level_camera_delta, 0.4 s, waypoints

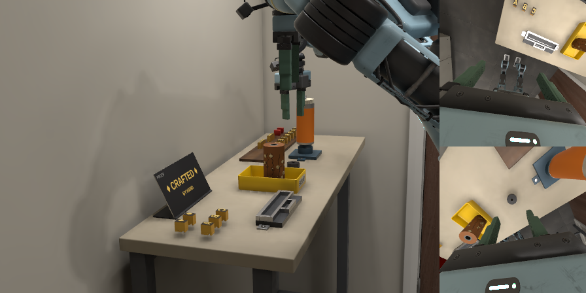R 203 276 1579, 0 100 0, 71 0 70, 56. L 130 119 1057, 0 100 0, 25 0 97, 110. Base. Camera 443, -1 23 97, 100 4 0

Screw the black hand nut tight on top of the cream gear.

R499635498499467501500 L500500500 B500500500
